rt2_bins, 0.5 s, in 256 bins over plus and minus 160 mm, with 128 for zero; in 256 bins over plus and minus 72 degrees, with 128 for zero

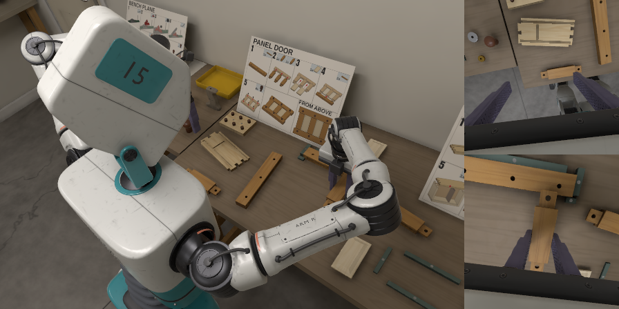R 529 -220 54, 0 0 -100, 5 -100 0, 39. L 356 259 228, 0 0 -100, 0 -100 0, 128. Base. Camera -89 -548 994, 41 54 -73, 68 -72 -15

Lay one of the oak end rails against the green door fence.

0 122 112 105 128 128 128 196 128 128 128 128 128 128 0 128 128 128
